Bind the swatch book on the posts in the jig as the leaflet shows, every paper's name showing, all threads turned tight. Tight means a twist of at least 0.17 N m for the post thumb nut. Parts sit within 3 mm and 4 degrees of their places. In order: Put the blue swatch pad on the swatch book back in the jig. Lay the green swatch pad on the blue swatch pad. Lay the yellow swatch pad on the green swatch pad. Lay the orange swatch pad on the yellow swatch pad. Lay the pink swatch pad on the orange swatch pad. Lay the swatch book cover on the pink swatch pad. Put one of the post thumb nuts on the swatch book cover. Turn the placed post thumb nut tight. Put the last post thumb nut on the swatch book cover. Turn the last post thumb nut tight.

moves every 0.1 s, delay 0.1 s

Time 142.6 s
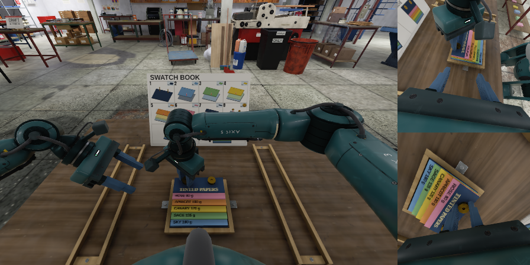C540 R492607319500600499434501575023e565548310 L460590311570571502502501400062e373565255 E500539

R499500500502554501500
R499500500502555501500
R499500500502555501500
R499500500502555501500
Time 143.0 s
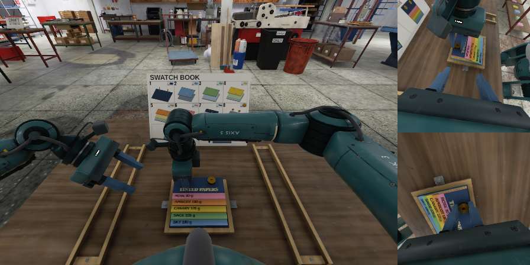C540 R492607319500600499511501599023e565550310 L460590311570571502502501400062e373565255 E500539

R499500500502555501500
R499500500502554501500
R499500500501554500500
R499500500501555500500
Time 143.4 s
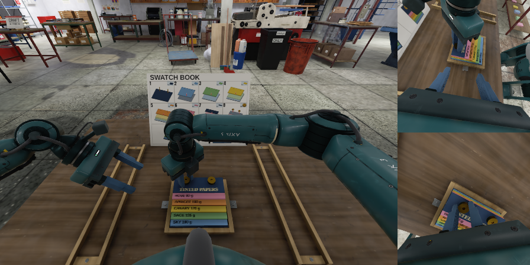C540 R492607319500600500581500559023e565552309 L460590311570571502502501400062e373565255 E500539

R499499500501555501500
R499499500501555501500
R499499500501555501500
R499499500501555501500
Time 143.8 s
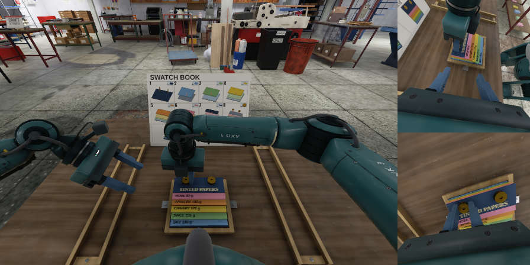C540 R492607319500600499598500480023e565555309 L460590311570571502502501400062e373565255 E500539

R499499500501555501500
R499499500501551501500
R499499500501532501500
R499499500501511500500
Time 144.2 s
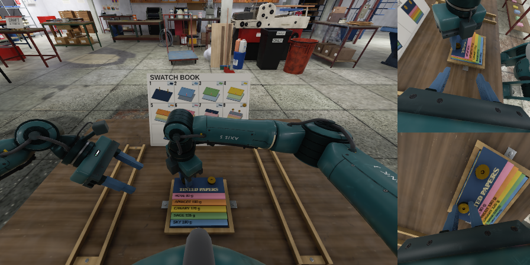C540 R492607319500600499552499415023e565558309 L460590311570571502502501400062e373565255 E500539

hold
hold
R499500500501499501510
hold
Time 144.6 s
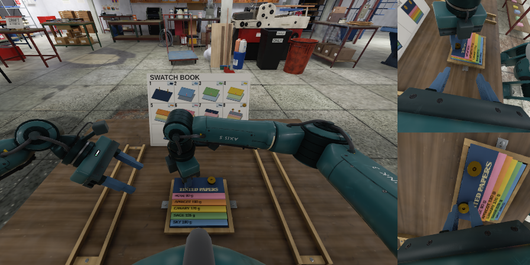C540 R492607319500600499544499410023e565558308 L460590311570571502502501400062e373565255 E500539

R500500500500500500500
hold
R501500500500496500500
R501500500500476500500
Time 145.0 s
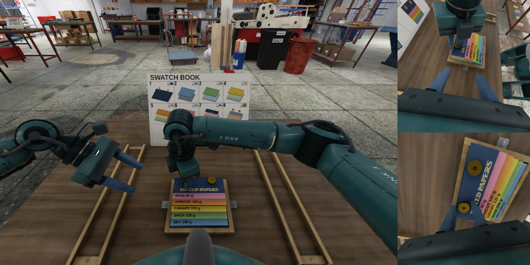C540 R491607319500600500544500410033e565558309 L460590312570571502502502400062e373565255 E500539

R500500500500456499500
R500500500500448499500
R500500500499446499500
R500500500499445499500
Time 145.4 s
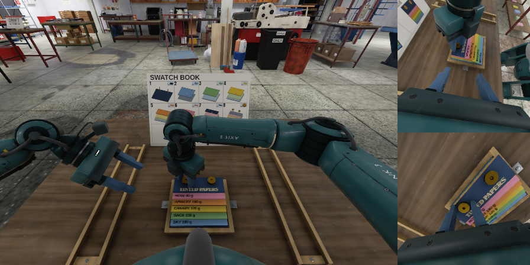C540 R491607319500600500584500446033e565556309 L460590311570571502502501400062e373565255 E500539

R500500500499445500500
R500500500500445500500
R500500500500446500500
R500500500499445499500
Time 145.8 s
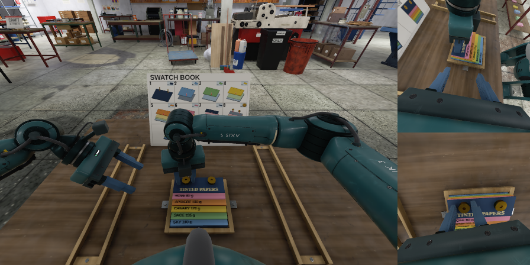C540 R491607319500600500597500526033e565553309 L460590311570571502502501400062e373565255 E500539

R500500501499445499500
R500500500500445500500
R501500500500445500500
R501500500499446499500
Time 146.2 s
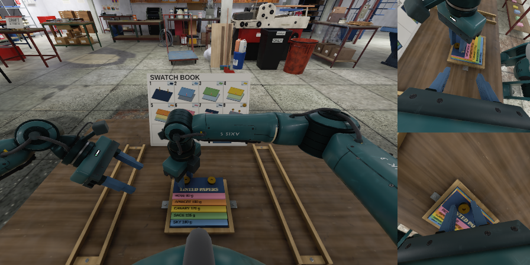C540 R491607319500600500545500589033e565551310 L460590311570571502502501400062e373565255 E500539

R500500500499446499500
R499500500499445499500
R500500500500445500500
R500500500500446500500
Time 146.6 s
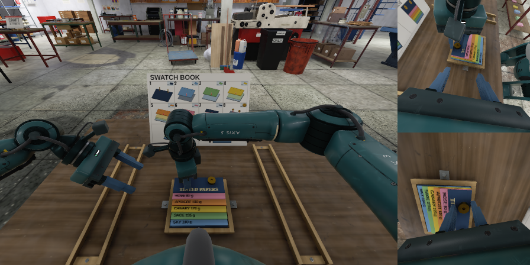C540 R491607319500600500465500594033e565549310 L460590311570571502502502400062e373565255 E500539

R500500500499446499500
R500500500499445499500
R500500500499445499500
R500500500499446499500
